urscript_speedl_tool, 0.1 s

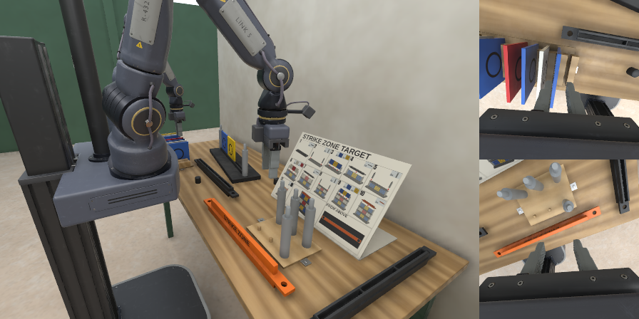R 76 232 546, 0 100 0, 20 0 -98, 46. L -326 313 1225, 1 100 0, 54 0 -84, 22. Base. Camera 502, 0 35 94, 100 0 0

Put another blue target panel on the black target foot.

speedl(in_tool([0.000, 0.000, 0.000, 0.00, 0.00, 0.00]), a=5) # right
rq_move(148) # right
speedl(in_tool([-0.044, -0.006, 0.093, 0.05, -0.04, 0.17]), a=5) # left
rq_move(203) # left
set_base([0.000, 0.000, 0.00])
